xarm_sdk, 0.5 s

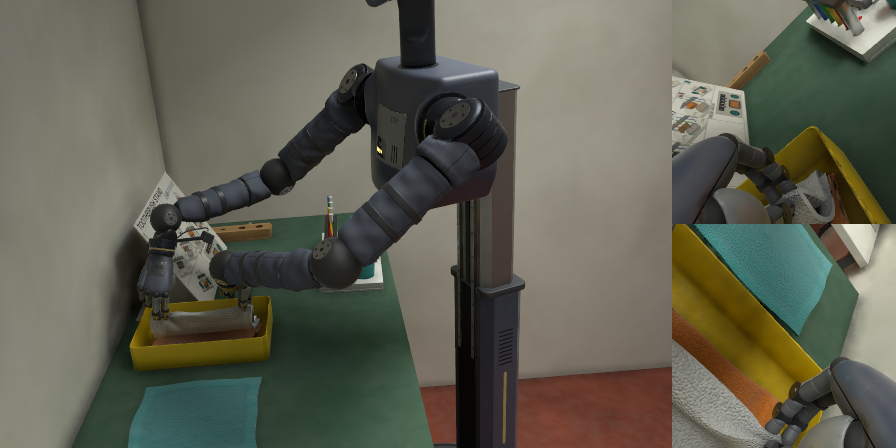R 607 -270 89, 14 -23 -96, 37 91 -17, 2, tips 17 40 124, 23 57 125, 6 56 125, -10 43 56, -22 42 51. L 431 -187 87, 1 -18 -98, 36 92 -16, 0, tips 16 -55 120, 23 -71 125, 7 -71 124, -10 -43 56, -22 -42 51. Base. Camera 745 1304 906, -33 -86 -38, -92 38 -7
right.set_servo_cartesian([606.7, -269.8, 88.6, -170.1, 12.1, 159.9])
right.set_gripper_position(13)
right.move_thumb(17.1, 39.8, 123.5)
right.move_index(23.1, 56.6, 125.1)
right.move_middle(6.0, 56.0, 125.1)
right.move_ring(-10.0, 43.1, 55.8)
right.move_little(-21.9, 41.8, 50.7)
left.set_servo_cartesian([431.3, -187.2, 86.8, -170.5, 4.2, 159.4])
left.set_gripper_position(4)
left.move_thumb(15.6, -55.4, 120.0)
left.move_index(23.0, -71.1, 124.9)
left.move_middle(6.6, -70.7, 124.3)
left.move_ring(-9.8, -43.5, 55.6)
left.move_little(-21.9, -41.9, 51.1)
base.move(0.0, 0.0, 0.0)

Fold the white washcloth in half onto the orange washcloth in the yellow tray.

right.set_servo_cartesian([612.8, -254.2, 70.6, -170.9, 12.3, 159.8])
right.set_gripper_position(0)
right.move_thumb(17.0, 59.0, 115.5)
right.move_index(21.7, 47.6, 122.0)
right.move_middle(5.8, 46.6, 120.9)
right.move_ring(-10.1, 43.3, 55.7)
right.move_little(-21.4, 41.6, 50.9)
left.set_servo_cartesian([437.0, -171.7, 68.2, -171.0, 3.9, 159.9])
left.set_gripper_position(0)
left.move_thumb(16.9, -64.0, 115.0)
left.move_index(22.1, -62.1, 122.9)
left.move_middle(6.2, -65.4, 122.8)
left.move_ring(-9.9, -43.7, 55.4)
left.move_little(-21.5, -41.6, 51.4)
